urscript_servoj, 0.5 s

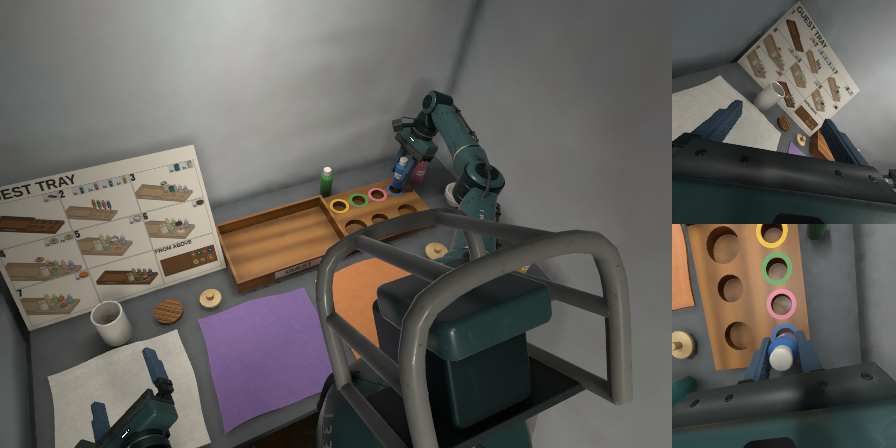R joints 68 79 -62 32 103 -97 -109, 348 -697 90, 16 32 -93, 89 -46 0, 33. L joints 2 22 -15 139 19 -56 42, 460 121 160, 87 -43 -23, -25 -81 53, 110. Torso joints 336. Base. Camera 64 221 903, 30 -60 -74, -85 -52 8
servoj([1.1802, 1.3733, -1.0885, 0.5637, 1.7917, -1.6862, -1.9043]) # right
rq_move(178) # right
servoj([0.0424, 0.3860, -0.2585, 2.4258, 0.3233, -0.9733, 0.7312]) # left
rq_move(0) # left
set_torso([0.336])
set_base([0.000, 0.000, 0.0000])

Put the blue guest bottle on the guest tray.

servoj([1.1422, 1.3965, -1.0879, 0.6226, 1.8274, -1.6606, -1.8740]) # right
rq_move(187) # right
set_base([0.000, 0.000, -0.0005])
